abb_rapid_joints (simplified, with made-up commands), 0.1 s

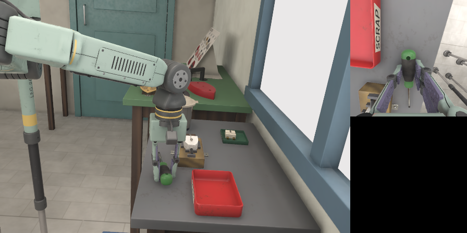R joints 57 108 -99 118 -78 74 120, 657 7 729, -1 1 -100, -89 -45 0, 28. Torso joints 545. Base. Camera 879 -623 1123, -29 89 -35, 94 33 6
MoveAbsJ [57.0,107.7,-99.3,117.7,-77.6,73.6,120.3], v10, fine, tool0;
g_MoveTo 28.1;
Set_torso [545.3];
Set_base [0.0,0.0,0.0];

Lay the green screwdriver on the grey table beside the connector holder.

MoveAbsJ [56.8,107.8,-99.6,117.9,-78.1,73.5,120.7], v20, fine, tool0;
g_MoveTo 24.0;
Set_base [-0.2,-0.1,0.0];
